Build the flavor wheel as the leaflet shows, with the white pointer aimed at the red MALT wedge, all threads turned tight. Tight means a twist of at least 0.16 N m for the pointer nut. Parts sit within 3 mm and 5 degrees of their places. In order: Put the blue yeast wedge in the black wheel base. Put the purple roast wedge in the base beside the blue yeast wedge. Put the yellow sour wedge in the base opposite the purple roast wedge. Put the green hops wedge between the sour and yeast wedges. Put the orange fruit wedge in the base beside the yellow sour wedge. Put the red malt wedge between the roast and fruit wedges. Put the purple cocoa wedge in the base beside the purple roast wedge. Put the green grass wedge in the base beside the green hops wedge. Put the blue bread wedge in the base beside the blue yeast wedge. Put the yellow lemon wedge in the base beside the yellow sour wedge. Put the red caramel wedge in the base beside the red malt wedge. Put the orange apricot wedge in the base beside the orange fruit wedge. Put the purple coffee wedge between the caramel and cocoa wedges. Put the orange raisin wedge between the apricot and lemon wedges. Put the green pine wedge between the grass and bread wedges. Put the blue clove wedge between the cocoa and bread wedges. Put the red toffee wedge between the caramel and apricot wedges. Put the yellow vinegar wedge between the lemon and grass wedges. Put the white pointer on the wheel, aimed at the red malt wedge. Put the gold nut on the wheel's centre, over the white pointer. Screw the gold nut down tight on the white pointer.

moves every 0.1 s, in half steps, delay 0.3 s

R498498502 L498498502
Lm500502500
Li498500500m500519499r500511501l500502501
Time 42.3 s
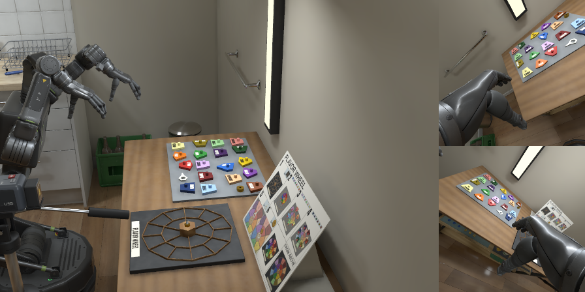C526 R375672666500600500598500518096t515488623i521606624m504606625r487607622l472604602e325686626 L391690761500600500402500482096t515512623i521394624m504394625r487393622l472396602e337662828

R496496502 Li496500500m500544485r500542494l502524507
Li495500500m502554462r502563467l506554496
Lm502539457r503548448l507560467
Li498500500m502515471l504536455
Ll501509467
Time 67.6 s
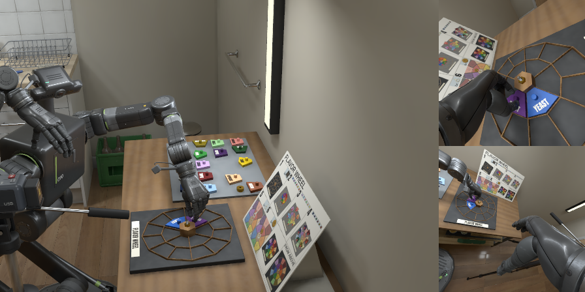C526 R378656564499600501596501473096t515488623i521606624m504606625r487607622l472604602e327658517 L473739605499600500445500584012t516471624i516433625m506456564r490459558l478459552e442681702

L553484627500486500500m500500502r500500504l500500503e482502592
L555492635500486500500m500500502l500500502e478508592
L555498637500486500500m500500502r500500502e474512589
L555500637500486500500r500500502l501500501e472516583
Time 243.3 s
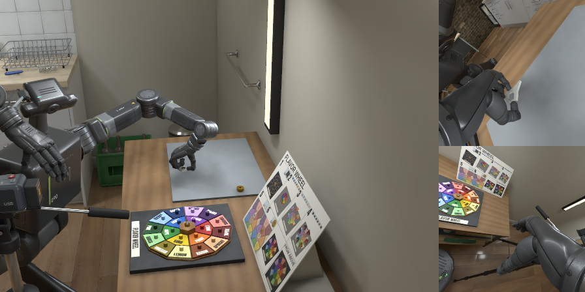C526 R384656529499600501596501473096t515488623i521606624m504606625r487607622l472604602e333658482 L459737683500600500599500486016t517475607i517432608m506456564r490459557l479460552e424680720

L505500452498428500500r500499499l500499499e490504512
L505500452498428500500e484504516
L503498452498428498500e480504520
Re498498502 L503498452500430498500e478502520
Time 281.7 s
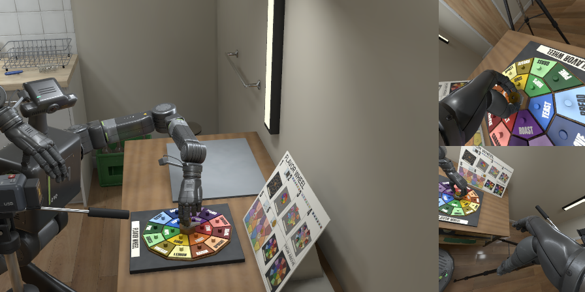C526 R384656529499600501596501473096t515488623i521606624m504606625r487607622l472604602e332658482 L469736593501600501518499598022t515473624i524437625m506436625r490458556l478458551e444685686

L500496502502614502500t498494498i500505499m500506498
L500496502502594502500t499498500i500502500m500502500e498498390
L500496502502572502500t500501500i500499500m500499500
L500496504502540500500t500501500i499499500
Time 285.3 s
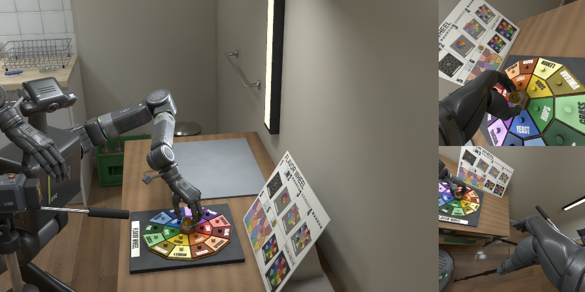C526 R384656529499600501596501473096t515488623i521606624m504606625r487607622l472604602e332658482 L469736593499600500409499541040t515481624i524426626m507426625r490460566l479461560e442668681

L496498502502392500500i500507500m500505500
L496498502502412502500t499496500i500507500m500505500
L496498502502438502500t499496500i500507500m500505500
Lt500496500i500502499m500505500
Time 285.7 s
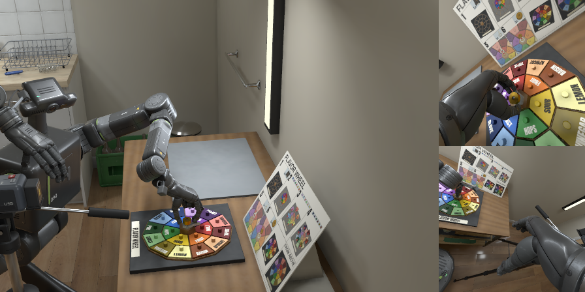C526 R384656529499600501596501473096t515488623i521606624m504606625r487607622l472604602e333658482 L469736593500600499410500457031t516477624i524431626m507430625r490460566l479461560e443666656

Lt501500500i500504499m500501500
Lt501495499i499506499m500502499r500500499l500500499
L498498502500508500500t501492498i499507498m500504498r500500497l500500497
L498498502500528500500i499507498l501500497e498488518
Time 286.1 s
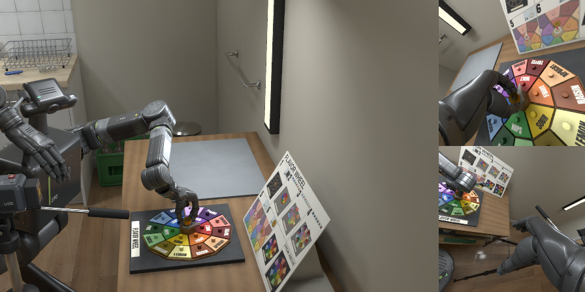C526 R384656529499600501596501473096t515488623i521606624m504606625r487607622l472604602e333658482 L469736593500600500431500428025t515474625i524435626m507434626r490460566l479461560e443668650

L498498502498554500500t501491498i499508498r500500497
L498498502498584500500r500500497l501499497
L498498502498604500500i498508498r500500497e500490590
L498498502500612500500r500500497l500500498
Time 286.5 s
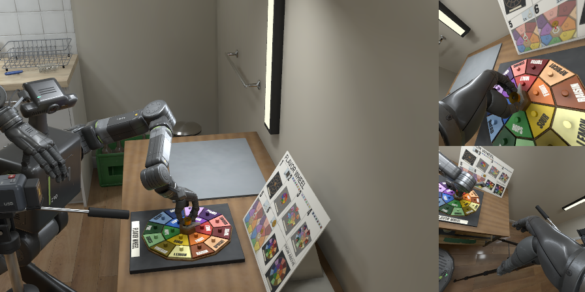C526 R384656529499600501596501473096t515488623i521606624m504606625r487607622l472604602e332658482 L469736593500600501426500433023t515473624i524436626m507435625r490460564l479461558e443668651

L498498502500612500500t500490498m499504499r500500497l500500498
L498498502498614500500i499509497m499504498l500500498e492522604
L498498502498610502500m500504498r499499498l500499498
L498498502498604500500t501490497e490522574
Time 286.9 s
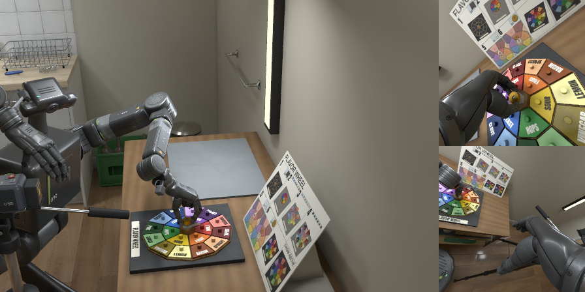C526 R384656529499600501596501473096t515488623i521606624m504606625r487607622l472604602e332658482 L469736593500600501400500500023t515473624i524436626m507435625r491460560l479461554e443667672

Re498500500 L498498502498594500500l500499499e489514554
L498498504498588500500i498508498r500499499l500499499
L498498502498582502500
L500498502498578502500e510562516
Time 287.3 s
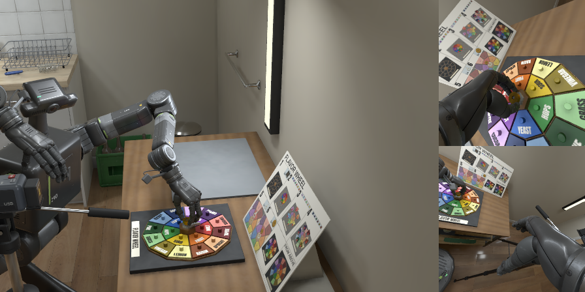C526 R384656529499600501596501473096t515488623i521606624m504606625r487607622l472604602e332658482 L469736593499600501420499561022t514473624i525436626m506436625r490460557l479460552e441670685

L500498502498580502500m500504499r500498499
L498498504500586500500t501491498i499507498m500503499
L498498502500592500500t501492498m500502499
L498498502500602500500t501491498m500503499
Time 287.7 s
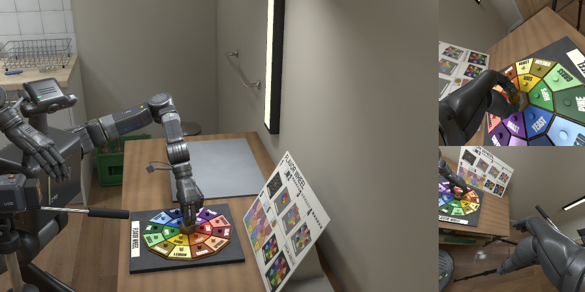C526 R384656529499600501596501473096t515488623i521606624m504606625r487607622l472604602e332658482 L469736593499600500472500596022t515473624i524436626m506436625r490459557l478459551e442680690

L498498502498610500500t501490498i499508498
L498496502498614500500e522524404
L498496502498616500500m500504499
L500498502500616500500
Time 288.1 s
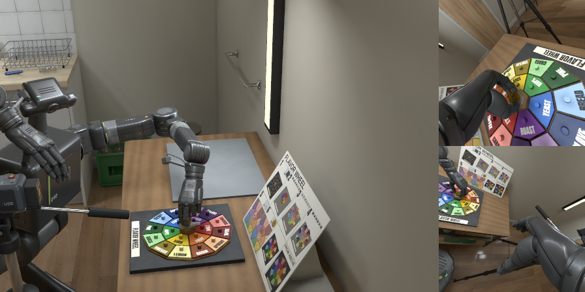C526 R384656529499600501596501473096t515488623i521606624m504606625r487607622l472604602e332658482 L469736593499600501526499597023t515473624i524436626m506436625r490457556l478459551e445688685

L498498502500606500500t500494498i499505498m500502499e499494382
L498496502502586498500t500499500i500501500m500500499
L498496502502560498500t500501500i500499500m500499500
L500498504502532498500t500501500i500498500m500498500
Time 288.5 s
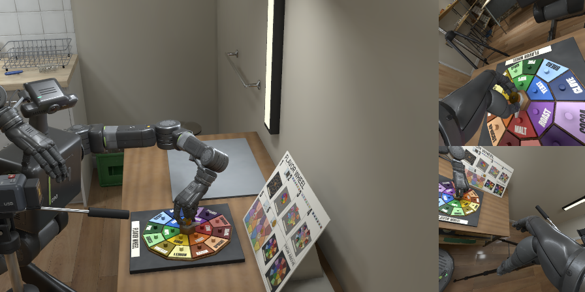C526 R384656529499600501596501473096t515488623i521606624m504606625r487607622l472604602e332658482 L469736593499600499586501552022t515473624i524436626m506436625r490457556l478459551e448693665

Lt499501500i500498500m500497501
Lt499502500i500497500m500497500
Lt500507500i500491500m500492500r500501502l500501502
Lt500505500i499492499r500501504l501503503
